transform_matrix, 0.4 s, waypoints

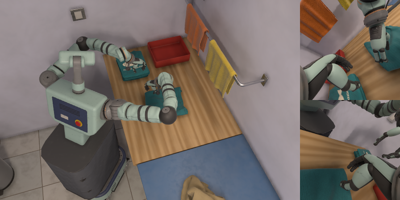R 406 -304 893, 0 0 -100, 20 98 0, 38, tips 12 14 104, 18 65 105, 3 65 105. L 466 -195 982, 0 0 -100, -78 63 0, 41, tips 13 -13 104, 18 -66 105, 4 -66 105. Base. Camera -532 -741 2265, 52 25 -82, 42 -91 0
right matrix: -0.980 0.197 0.000 0.406 0.197 0.980 0.004 -0.304 0.001 0.004 -1.000 0.893; gripper: 0.038; thumb: 0.012 0.014 0.104; index: 0.018 0.065 0.105; middle: 0.003 0.065 0.105
left matrix: -0.628 -0.778 0.001 0.466 -0.778 0.628 0.005 -0.195 -0.004 0.002 -1.000 0.982; gripper: 0.041; thumb: 0.013 -0.013 0.104; index: 0.018 -0.066 0.105; middle: 0.004 -0.066 0.105
base: 0.000 0.000 0.000

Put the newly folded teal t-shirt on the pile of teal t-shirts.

right matrix: -0.964 -0.267 0.000 0.404 -0.267 0.964 0.001 -0.289 0.000 0.001 -1.000 0.853; gripper: 0.040; thumb: 0.013 0.013 0.104; index: 0.018 0.066 0.105; middle: 0.003 0.066 0.105
left matrix: -0.312 -0.950 0.001 0.444 -0.950 0.312 -0.001 -0.157 0.000 -0.002 -1.000 0.968
